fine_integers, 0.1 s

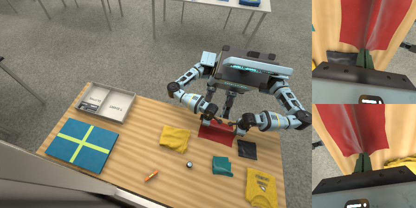R 487 -150 67, -1 1 -100, 100 -1 -1, 2. L 484 77 66, 0 0 -100, -100 1 0, 2. Base. Camera 1070 -310 1136, -51 -19 -84, -32 95 -2
48663,-14999,6656,-22283,-21986,-38,238,48382,7676,6649,22131,-22270,-68,237,0,0,0

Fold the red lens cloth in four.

48264,-14698,8756,-22276,-21988,-9,45,47984,7974,8749,22130,-22258,-94,68,-7,-8,0
